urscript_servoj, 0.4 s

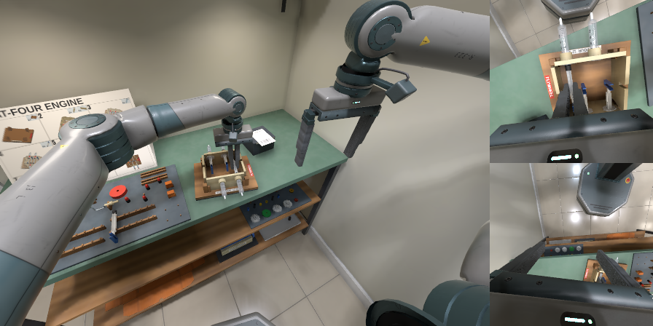R joints 119 60 -95 129 -66 97 -111, 431 -296 273, 0 0 -100, 0 100 0, 128. L joints 88 -1 -92 68 89 -87 68, 658 -101 71, 1 0 -100, 0 100 0, 8. Torso joints 647. Base. Head -13 43. Camera 136 -21 577, 71 -17 -69, -23 -97 0
servoj([2.0856, 1.0507, -1.6520, 2.2458, -1.1434, 1.6948, -1.9301]) # right
rq_move(0) # right
servoj([1.5427, -0.0130, -1.6104, 1.1809, 1.5511, -1.5198, 1.1904]) # left
rq_move(239) # left
set_torso([0.647])
set_base([0.000, 0.000, 0.0000])
set_head([-0.2301, 0.7510])

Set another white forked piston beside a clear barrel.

servoj([2.0816, 1.0519, -1.6544, 2.2485, -1.1486, 1.6912, -1.9298]) # right
servoj([1.5459, -0.0050, -1.6236, 1.2116, 1.5596, -1.5099, 1.2137]) # left
rq_move(255) # left
set_torso([0.649])
set_base([0.000, 0.000, 0.0001])
